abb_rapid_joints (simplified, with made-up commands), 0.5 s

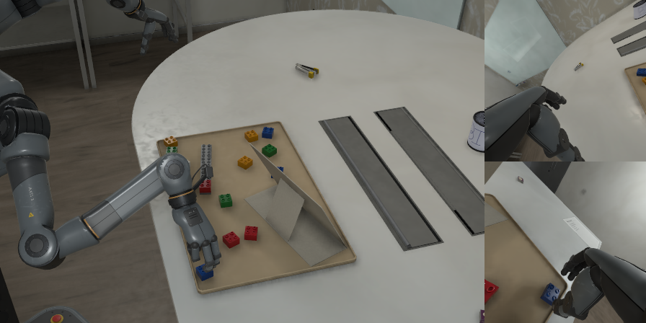R joints -33 42 47 121 20 -109 76, 198 -681 1132, -1 1 -100, -29 -96 0, 46, tips 17 15 123, 26 78 125, 6 78 125, -13 40 66. L joints 99 32 -62 73 -114 89 -120, 601 -83 1312, 0 0 -100, -100 0 0, 96, tips 17 13 122, 29 -106 123, 6 -107 125, -18 -107 121. Torso joints 799. Camera -498 -1458 2225, 57 54 -62, 68 -73 0
T_ROB_R: MoveAbsJ [-32.7,42.3,46.8,120.6,19.9,-109.1,76.4], v10, fine, tool0;
T_ROB_R: g_MoveTo 46.4;
T_ROB_R: Set_thumb [16.6,15.1,123.4];
T_ROB_R: Set_index [26.3,77.5,124.7];
T_ROB_R: Set_middle [5.6,78.4,124.8];
T_ROB_R: Set_ring [-13.1,40.4,66.3];
T_ROB_L: MoveAbsJ [99.2,32.0,-61.7,73.1,-114.0,88.7,-120.4], v10, fine, tool0;
T_ROB_L: g_MoveTo 96.0;
T_ROB_L: Set_thumb [16.9,12.6,122.0];
T_ROB_L: Set_index [29.1,-106.0,123.5];
T_ROB_L: Set_middle [5.6,-106.9,124.6];
T_ROB_L: Set_ring [-18.0,-107.0,121.0];
Set_torso [799.1];

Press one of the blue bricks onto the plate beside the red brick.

T_ROB_R: MoveAbsJ [-32.7,41.8,45.9,120.3,19.1,-108.5,77.1], v20, fine, tool0;
T_ROB_R: g_MoveTo 46.5;
T_ROB_R: Set_thumb [16.7,15.2,123.4];
T_ROB_R: Set_index [26.9,77.4,124.7];
T_ROB_R: Set_middle [5.6,78.9,124.8];
T_ROB_R: Set_ring [-13.3,40.4,66.4];
